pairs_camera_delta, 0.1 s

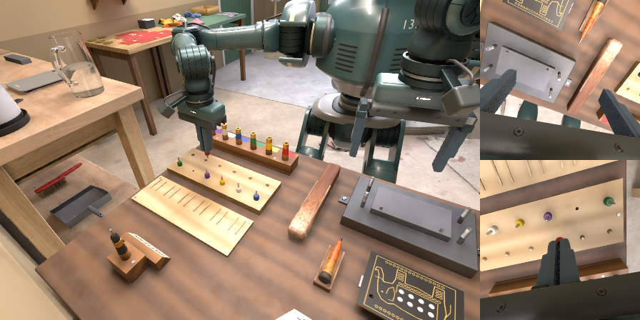R -86 -36 650, 4 79 61, -82 -32 47, 3. L 247 -8 408, 5 79 61, -93 -20 32, 110. Base. Camera 455, -5 -79 -61

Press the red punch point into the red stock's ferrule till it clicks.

R: position x=+51 y=-16 z=-9 rotation rx=+0.2 ry=+0.1 rz=-0.2 grip=-3 | L: position x=+0 y=+0 z=+0
